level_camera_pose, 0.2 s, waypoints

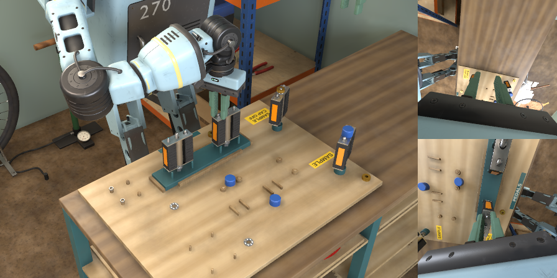R 23 776 1042, 0 100 0, -89 0 45, 15. L 347 585 1220, 0 100 0, 62 0 -78, 32. Base. Camera 1762, 0 64 77, 100 0 0
R506694511500600500411500545015 L587646555500600500562500422032 B500500500

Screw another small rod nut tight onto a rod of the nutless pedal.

R506694511500600500407500538024
